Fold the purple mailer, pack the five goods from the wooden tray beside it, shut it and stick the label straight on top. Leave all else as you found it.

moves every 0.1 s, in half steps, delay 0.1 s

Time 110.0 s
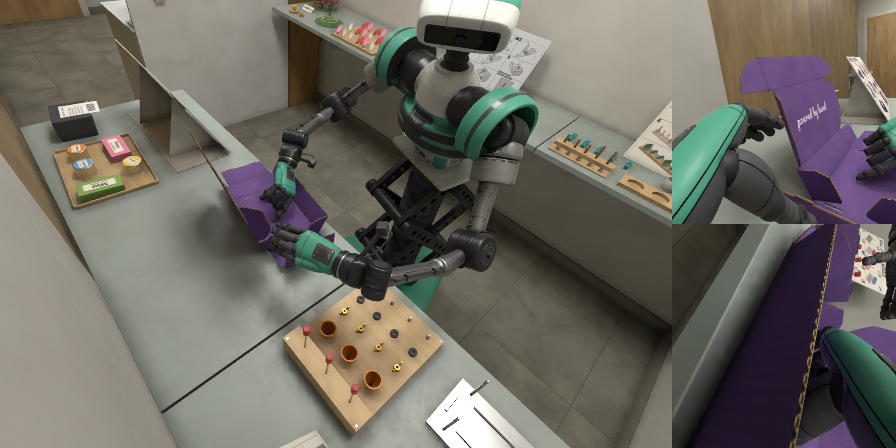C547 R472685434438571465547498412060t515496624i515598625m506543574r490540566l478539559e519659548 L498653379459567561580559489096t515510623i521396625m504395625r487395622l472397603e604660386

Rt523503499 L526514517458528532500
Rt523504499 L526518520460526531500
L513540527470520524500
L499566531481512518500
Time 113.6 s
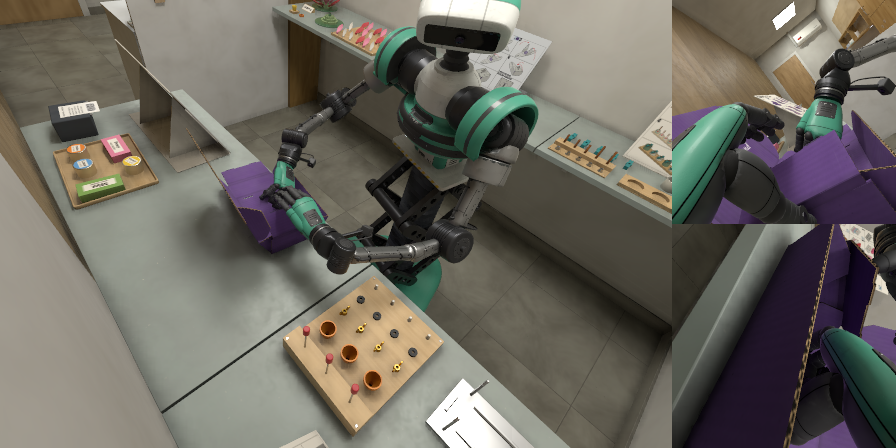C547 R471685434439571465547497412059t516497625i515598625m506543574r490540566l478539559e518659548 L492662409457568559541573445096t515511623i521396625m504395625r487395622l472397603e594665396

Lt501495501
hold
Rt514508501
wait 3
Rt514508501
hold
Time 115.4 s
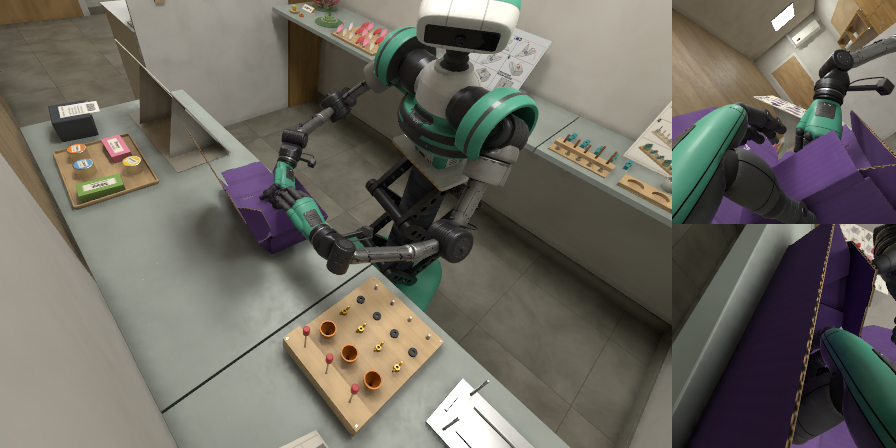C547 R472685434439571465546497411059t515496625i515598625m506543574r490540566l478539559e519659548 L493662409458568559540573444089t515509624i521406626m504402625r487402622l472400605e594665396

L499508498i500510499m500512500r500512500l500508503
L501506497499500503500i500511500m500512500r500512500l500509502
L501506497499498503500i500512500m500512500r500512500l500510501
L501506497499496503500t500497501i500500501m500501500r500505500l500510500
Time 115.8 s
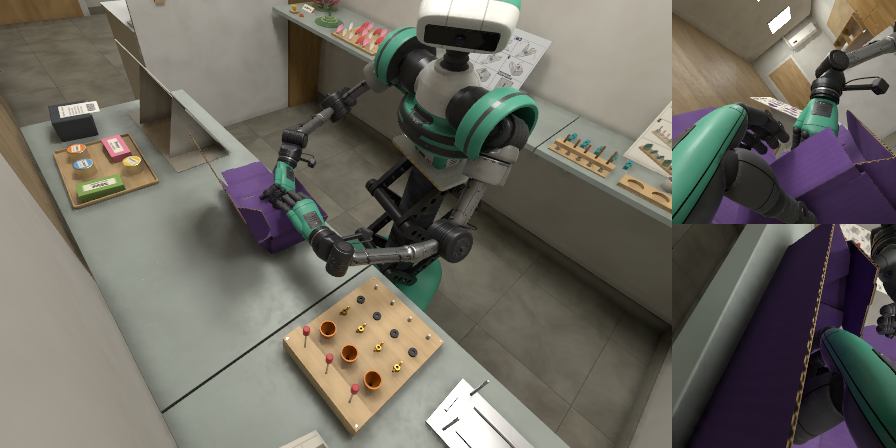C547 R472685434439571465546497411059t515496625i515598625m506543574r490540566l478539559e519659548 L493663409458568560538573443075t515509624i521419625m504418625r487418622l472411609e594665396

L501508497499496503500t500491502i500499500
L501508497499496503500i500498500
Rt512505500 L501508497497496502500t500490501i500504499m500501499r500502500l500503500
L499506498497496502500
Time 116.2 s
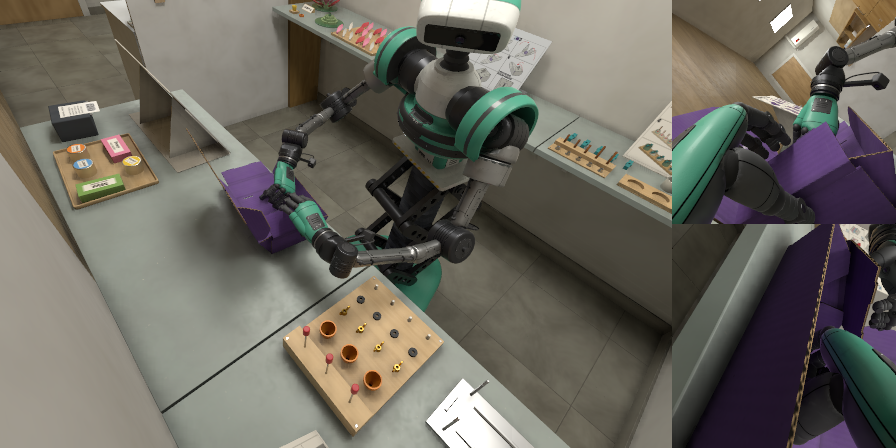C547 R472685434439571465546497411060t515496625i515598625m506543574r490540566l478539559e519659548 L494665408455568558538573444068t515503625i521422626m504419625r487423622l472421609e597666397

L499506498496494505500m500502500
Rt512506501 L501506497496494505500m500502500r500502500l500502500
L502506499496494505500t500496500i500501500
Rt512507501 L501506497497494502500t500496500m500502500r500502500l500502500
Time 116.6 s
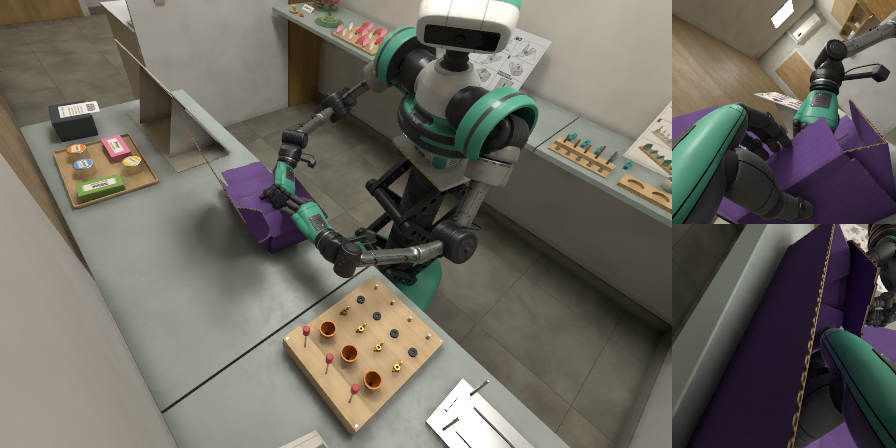C547 R472685434439571465546497411060t514496624i515598625m506543574r490540566l478539559e519659548 L494666408451569554539572443061t515499625i521425625m504422625r487425622l472423609e599667397

L500508500488492500500i500502500
Rt512508502 L498508504476490498500t500497500i500502500m500502500r500502500l500502500
L497510506467488496500t500497500i500502500m500502500r500502500l500502500
Rt513509502 L499512505466488494500t500497500i500502500r500502500l500502500e524494481
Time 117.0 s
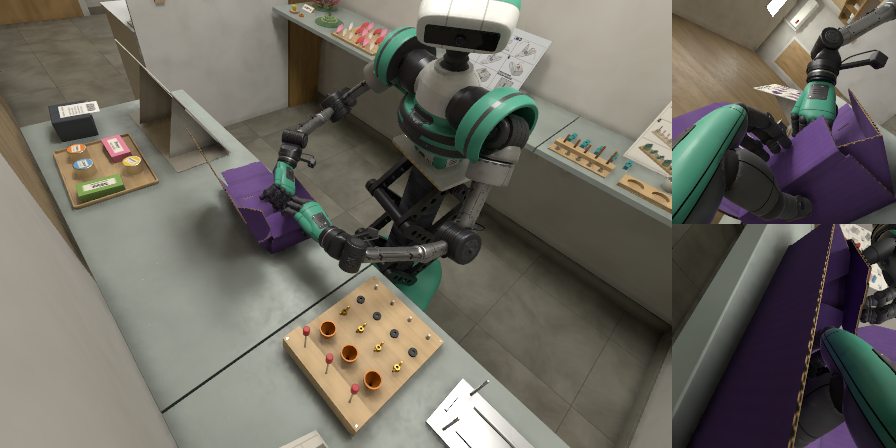C547 R472685434439571465546497411060t514496624i515598625m506543574r490540566l478539559e519659548 L494667407448573544542567438056t515496625i521426625m504424625r487428622l472426609e602667397

L499514505467490496500t500497500i500503500m500502500r500502500l500502500e521494481
L498514504469492499500t500496500i500505500m500503500r500499500l500499500
L498518504471492498500t500495500
Rt513507501 L497522502470492497500t500494500i500511499m500503500
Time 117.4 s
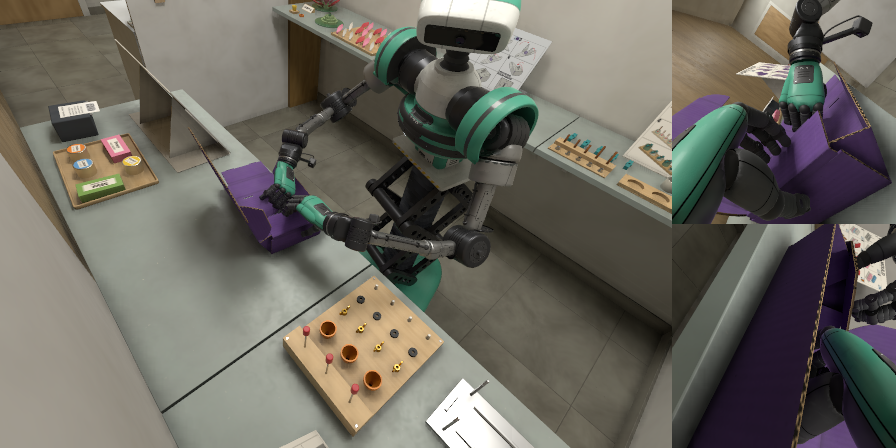C547 R472685434439571465546497411059t514497625i515598625m506543574r490540566l478539559e519659548 L495668408446581522547551428053t515492625i521423626m504427625r487430622l472428609e606666394

L497526502470492497500t500493499i500514498m500503499
L497526499476494495500t500492499i500516498m500504500
Rt513506500 L497526495485496495500t500491499i500518498m500503500
Lt501492499i501520498m500502500
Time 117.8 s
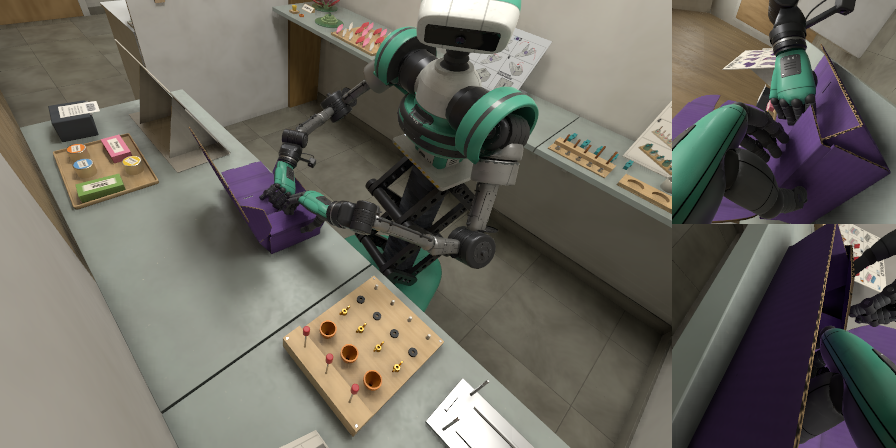C547 R472685435439571465547497412058t514497625i515598625m506543574r490540566l478539559e519659548 L495668409445583505551538423045t515484625i520417626m504431624r487428622l472426609e608666392

R495504496500500500500t513505500 L495504496502500499500t501493499
Lt501493499i501527497m500506499r500511500l500511500
Rt511505501 Lt500492498m500507499r500513500l500512500
Rt508506501 Lt499496499i500519497m500506500r500512500l501512500
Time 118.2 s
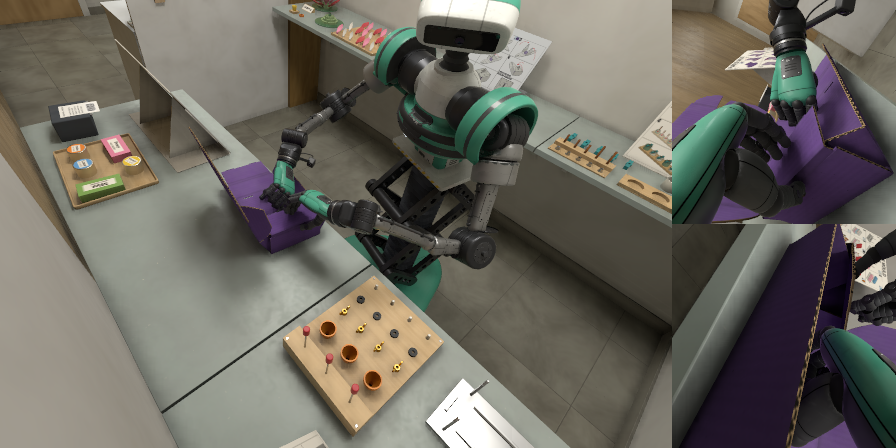C547 R471685434438570466547498412059t518497624i515598625m506543574r490540566l478539559e518659548 L495667409444582506550540423036t516480624i520425626m504434624r487430622l472429609e609666392

R502508499498500497500t508507501 Lt499499500i500516498r500507500l501507500
R502508499t507507501
R502510499 L497516495495500496500t499496500i501516498m500502501r500504500l500504500
R506516499496500493500t506506501 L498530492489498493500t500494499i501517497m500503500r500504499l500504500
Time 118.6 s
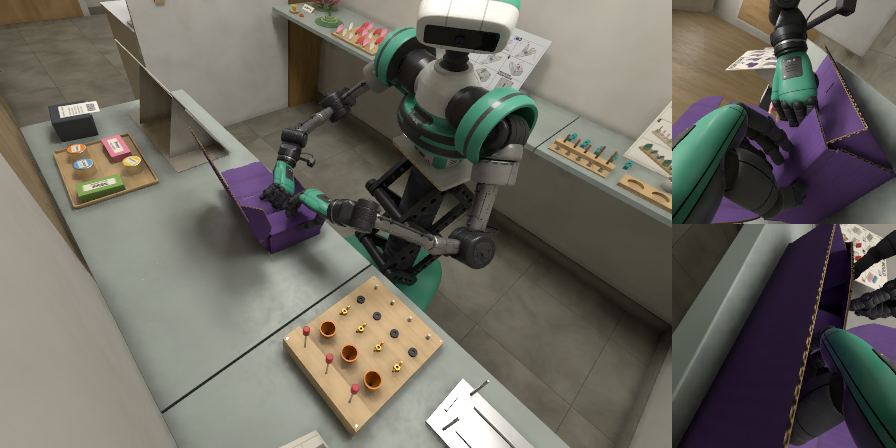C547 R471684434438571466547498412058t518498625i515598625m506543574r490540566l478539559e518659548 L494667409444582506551540423033t516482624i520429627m504440624r487443622l473441609e608666392

R510524497494500490500t506506501 L498548489480496489500t500493499i500518497m500504500r500504499l500504500
R508526498t507507501 L497556490468496489500t500494499i500521496m500504500r500504500l500503500
L495556491461494488500t499496501i501508498m500491501r500487500l499491501
Rt513507502 L495556491456494489500t499502501i502504498m500490500r500480501l500485500
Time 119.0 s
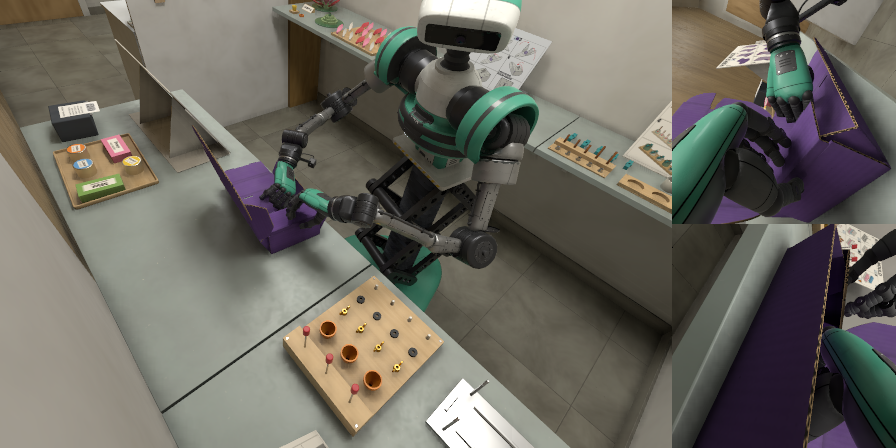C547 R472686435440571464547495412058t510497624i515598625m506543574r490540566l478539559e519660549 L494668410444583493552528420029t516475624i519423629m504440626r487448622l472446609e608665391

Rt515506502 L497556488462494490500i502508497m500488499r500483500l500486500
Li502516496m500491499
Rt516507501 Li504523496m500493500l500494500
Rt517508501 Li505528496
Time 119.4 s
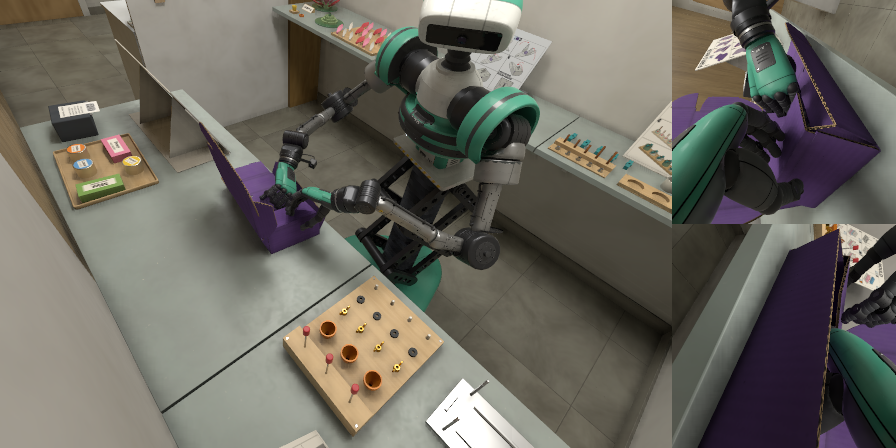C547 R473686434440571464547495412060t510496624i515598625m506543574r490540566l478539559e519660549 L495669409443579478554516417043t515477625i516411625m504428624r487429622l472431610e610664390

Rt518508501 Li506530496m501499501
Li506532496m501503501
Rt518506501 Li505534495m500504500
R494506494502500499500t519506501 L494506494502500499500i505536494
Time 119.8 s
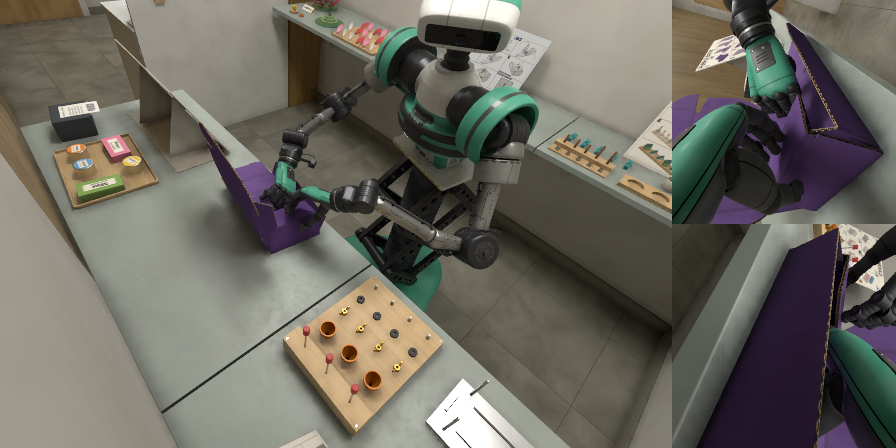C547 R472686435439571464547495412058t511497624i515598625m506543574r490540566l478539559e519660549 L495669410443579478554516417043t515478625i517414624m504425625r487429622l472427610e609664391

Li504538494
Rt517506501 Li502532492
Li500519495
Li500513496
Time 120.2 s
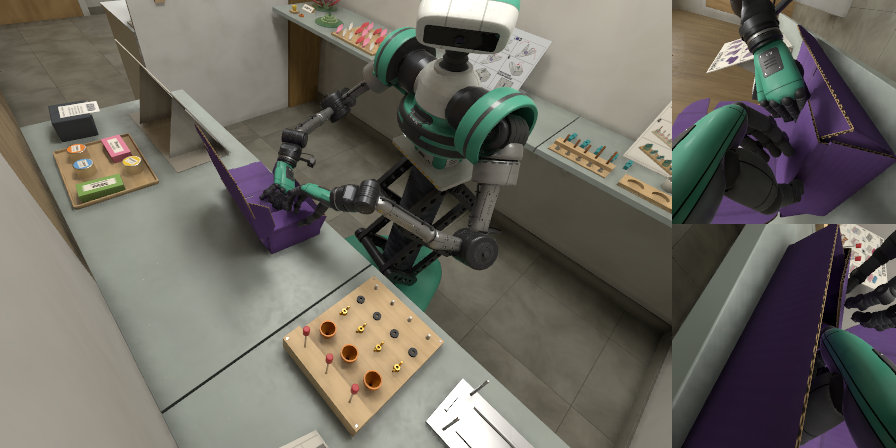C547 R471685434438571466547498412058t517497625i515598625m506543574r490540566l478539559e518659548 L494667411440578481553521418029t515478625i521440622m504428625r487429622l472427610e609665391

Li501507499
Rt512505500 Li501503500
R502516496497500495500 L501542490494500490500t500496499i501499502
R505524497495500491500 L503570482486498480500t500496499i501496502
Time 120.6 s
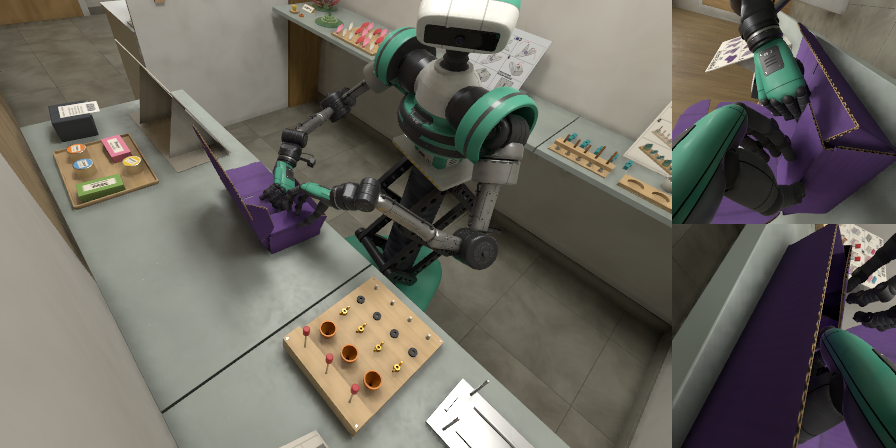C547 R471685434438571465547497412058t517498625i515598625m506543574r490540566l478539559e518659548 L494666410441578479553519418029t515480625i522445621m504428625r487429622l472427610e609664390

R507530496496502489500 L505588476483496475500t500496499i501494503
Rt513506501 L504588475487496478500t500499500i501496503
R493506492502500499500 L490508492502500499500t500501500i503503502
R490504492t518506501 L486506492i504505502
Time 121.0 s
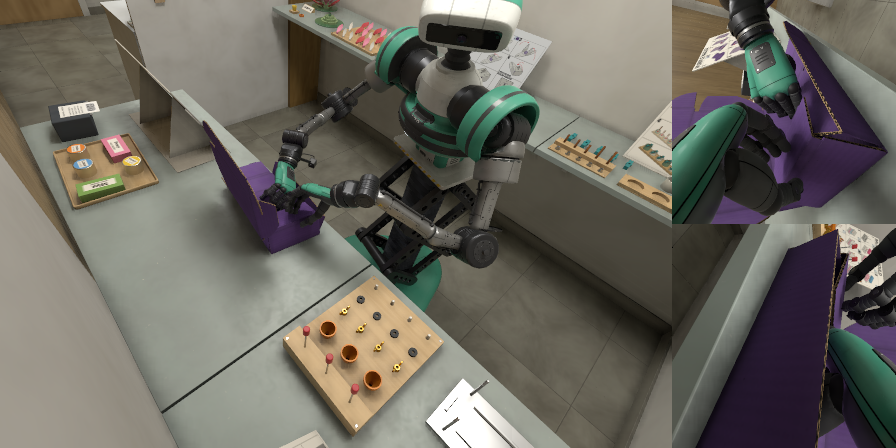C547 R472686435440571464546495412058t511497624i515598625m506543574r490540566l478539559e519659548 L495668410444579474555512417032t515476624i518429624m504428625r487429622l472427610e608664390

Rt516507501 Li504505500
Li502500500
Rt512507501 Li502500500
Lt500502500i502497500m500499500r500498500l500498500
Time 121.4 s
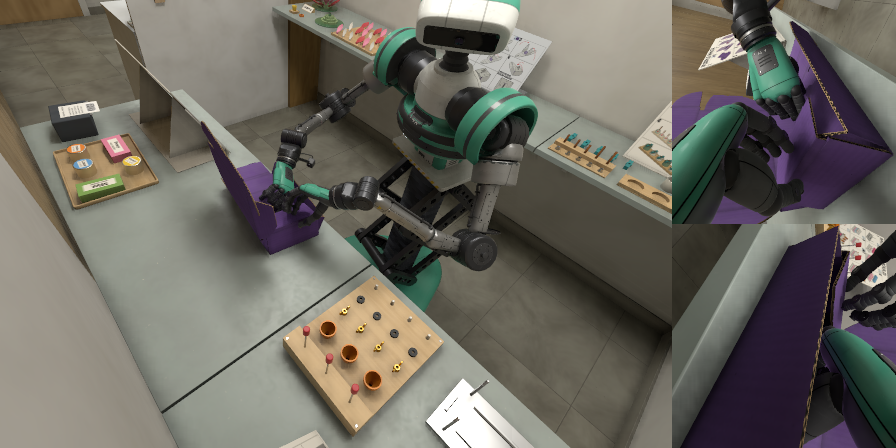C547 R471685434438571466547498412058t517498625i515598625m506543574r490540566l478539559e518659548 L494667410442578476555515418032t515477624i522433626m504428625r487429622l472427610e608664390

R503516498t511505501 L499516491510502494500t500508500i502490500m500493500r500492500l500492500
R502520499 L498520485525504492500t500508500i503486500m500492500r500492500l501491500
R502524499 L498520480533506492500i502486500
R500528500t511506501 L495520480533506492500i502489500
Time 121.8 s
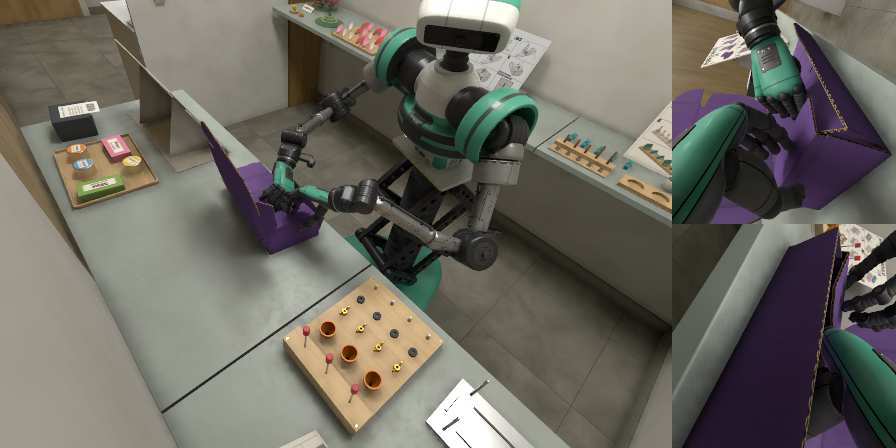C547 R471685434438571465547497412059t516497625i515598625m506543574r490540566l478539559e518659548 L494668408444581483554521418044t515483624i523426625m504422625r487422622l472420610e608664389

L493516483531506493500
Rt512506501 L492514491528508493500i500498500
Rt513505501 L493512492527510491500i499500500
L494512494527510491500i499502501
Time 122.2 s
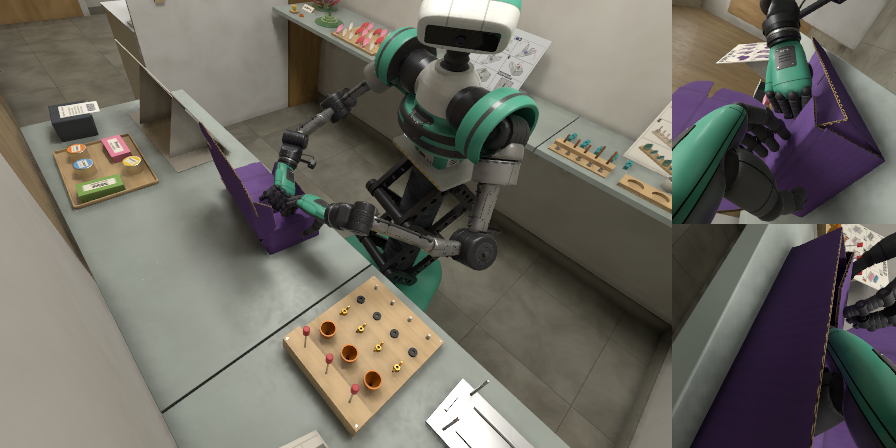C547 R471685434438571466546498411059t513497625i515598625m506543574r490540566l478539559e518660548 L494670406447585507551538423053t515486624i524415625m504420625r487420622l473417610e606664390

L494512494525508492500i498503501
L494512494524508493500i498504501
Rt513504500 L492514495525510492500i498505500
L492514495524510493500i499505500
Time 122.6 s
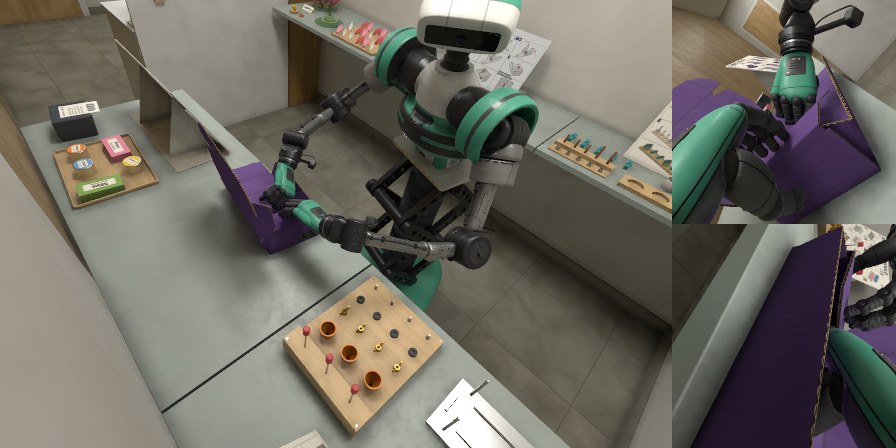C547 R471685434438570466546498411059t513497625i515598625m506543574r490540566l478539559e518660548 L494671406452584524548548427053t515486624i522416626m504420625r487420622l473417610e604664391

L495512496516506495500i499505500
Rt514504501 Li499506500m501501501
L496510498501500497500
Li499506499m501502500
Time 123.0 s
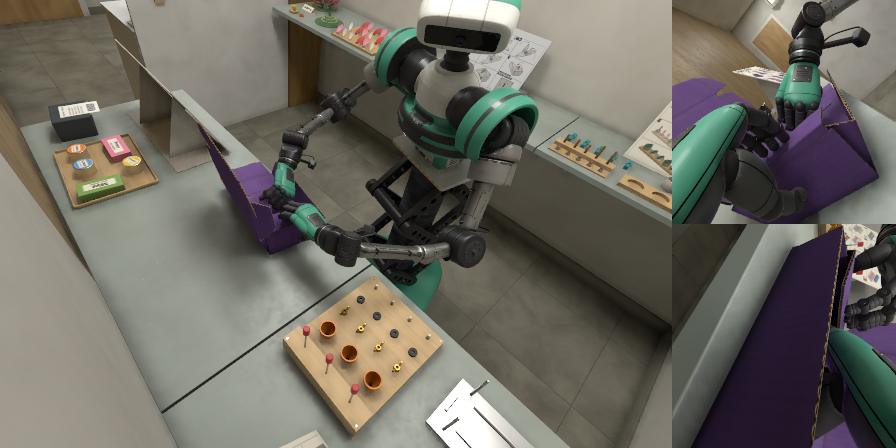C547 R471686434438570466546498411059t513497624i515598625m506543574r490540566l478539559e518660548 L494672406455581536546556431053t515486624i521417626m504419625r487420622l473417610e601664392

Lt500498501i500501500m500501500r500503500
R497524499t515505501 L496512498494500494500t500495501i500499500r500505500l500506500
R497526499 L496514498490500492500r500505500l500510500
R497528502 L496516498488500491500t500495500i500499500m500501500r500506500
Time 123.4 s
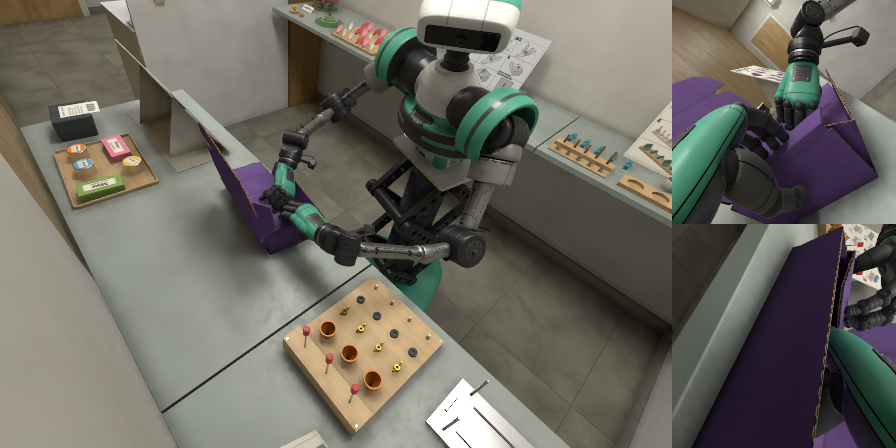C547 R472686434438570466546498411060t513496624i515598625m506543574r490540566l478539559e518660548 L494672406456583535546554430052t515483625i521415626m504417626r487424622l473421610e601664392

L494518497488500491500t500495500i500499500m500501500r500502500l500502500
R496526500 L494520497487500489500i500499500m500501500r501501499l500501500
Rt517505501 L495522496488498488500t500494499i500503500m500503500r501496499l500491500
L495522496492498491500i500505500
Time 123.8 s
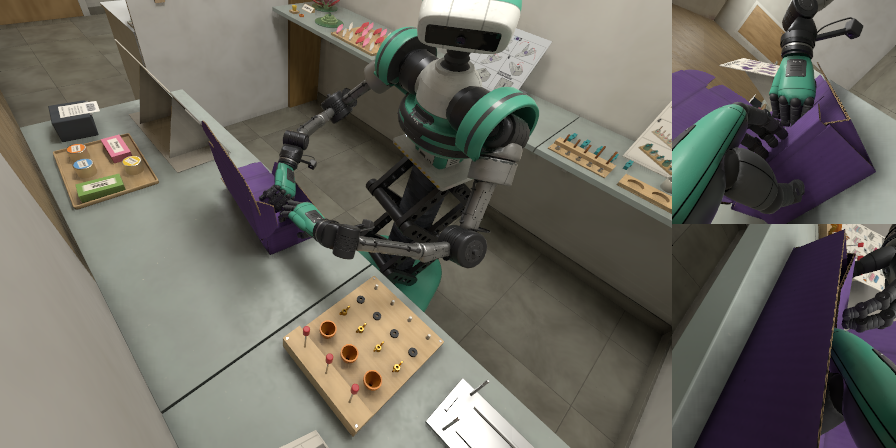C547 R472686434437570466546498411059t512497624i515598625m506543574r490540566l478539559e519660548 L494673406459587529548547426050t515478625i521411626m504413625r487422622l473426610e600662390

Lm500506500
L495520496496500493500t500499499r500501500
Rt518505501 Lr500501500
hold
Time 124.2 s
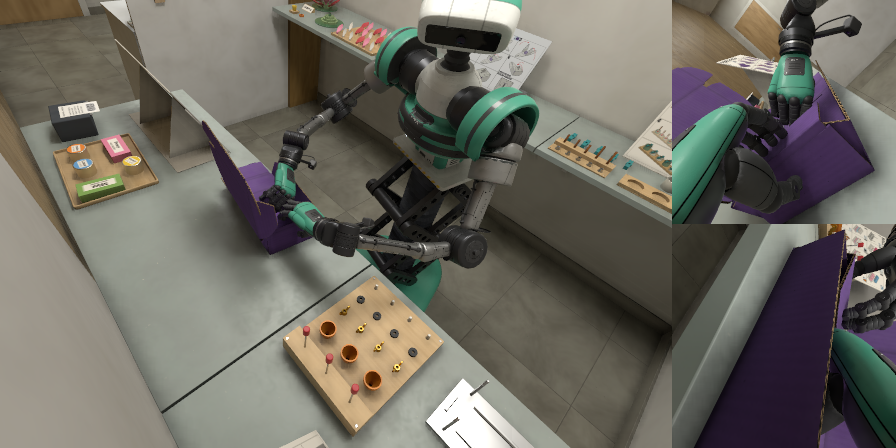C547 R472686434437570466546498411059t512497624i515598625m506543574r490540566l478539559e519660548 L494673406460588528549546426047t515474623i521411625m503412625r488420621l473418610e600662389

hold
R496526500i501501501
Rt519505500
hold
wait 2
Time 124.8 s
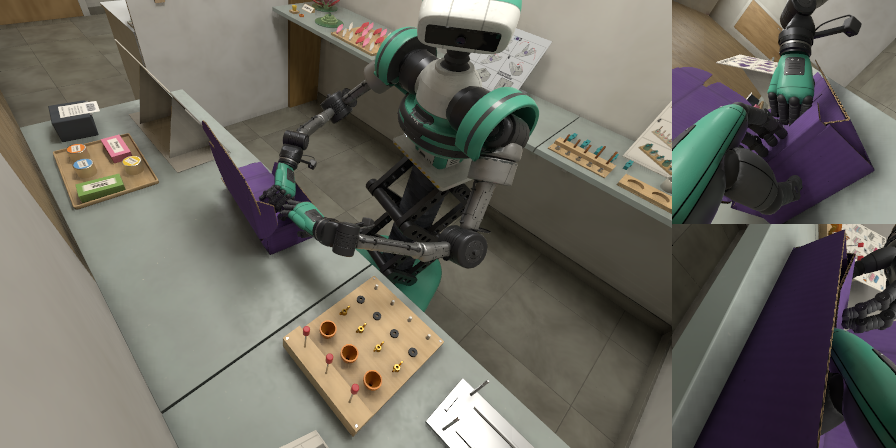C547 R472686434437570466546498411060t512497624i515599626m506543574r490540566l478539559e519660548 L494673406461588528549546426047t515474623i521411625m503412625r488420621l473418610e600662389

Rt520505501i501499500
Ri501499499
Rt520506501
hold
Rt521506501
